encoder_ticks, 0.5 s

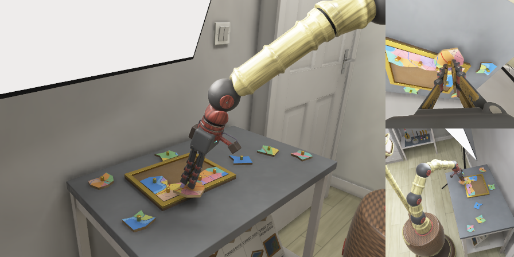R joints -30 12 26 91 -13 34 33, 615 292 79, 33 4 -94, -10 99 1, 10. Torso joints 120. Base. Camera 188 941 529, 51 -78 -35, -84 -55 1
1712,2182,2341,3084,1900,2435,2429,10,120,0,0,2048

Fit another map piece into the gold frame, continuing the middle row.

1863,2267,2309,2991,2208,2478,1632,7,120,0,0,2048
